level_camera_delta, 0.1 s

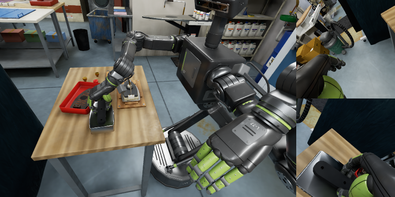R -178 466 454, -3 100 -1, -97 -3 -23, 28, tips 15 26 124, 24 68 125, 6 68 125, -10 42 56, -22 42 51. L 163 308 153, -1 100 0, 89 1 45, 96, tips 15 12 123, 21 -106 124, 4 -106 125, -13 -107 122, -28 -104 102. Base. Camera 1406, 4 65 76, 100 -6 0

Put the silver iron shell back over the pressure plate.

R501464501500500500485t504537485i497480494m500480492r500499501l501499501 L500500500500500500500 B500500500
